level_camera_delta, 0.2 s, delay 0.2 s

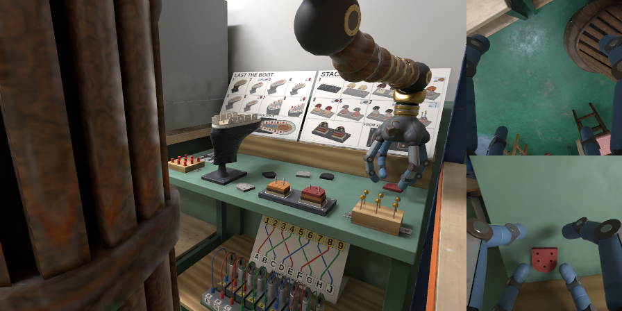R 465 276 750, -7 100 -6, 0 6 100, 78, tips 0 -49 179, 49 0 179, 0 49 179, -49 0 179. L -451 44 813, 0 100 0, 95 0 -30, 195, tips 0 110 179, 110 0 179, 0 -110 179, -110 0 179. Base. Camera 321, 0 27 96, 100 0 0

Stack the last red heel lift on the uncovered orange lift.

R501504501501501498501t500500500i500500500m500500500r500500500 L499500499500500500500t500500500i500500500m500500500 B500500500
